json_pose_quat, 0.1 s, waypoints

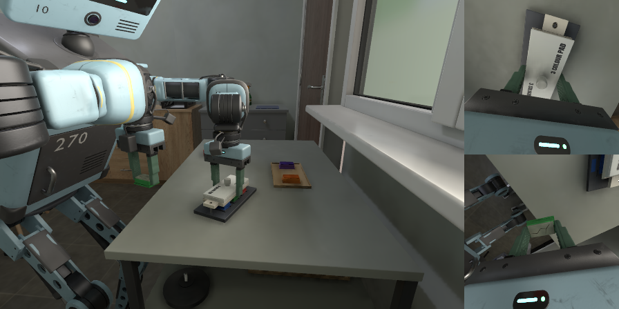R 334 -58 89, -1 1 -100, 98 -21 -1, 49. L 517 30 39, 0 -1 -100, -98 21 0, 59. Base. Camera 697 -515 320, -28 91 -31, 96 29 -2
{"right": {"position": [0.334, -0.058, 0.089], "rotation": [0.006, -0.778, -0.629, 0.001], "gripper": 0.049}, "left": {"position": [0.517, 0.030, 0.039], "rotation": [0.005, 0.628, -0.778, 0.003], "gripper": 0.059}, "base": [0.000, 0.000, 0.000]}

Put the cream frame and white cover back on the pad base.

{"right": {"rotation": [0.009, -0.777, -0.629, 0.006], "gripper": 0.045}, "left": {"position": [0.517, 0.030, 0.028], "rotation": [0.004, 0.628, -0.778, -0.002], "gripper": 0.045}, "base": [0.000, 0.000, -0.001]}
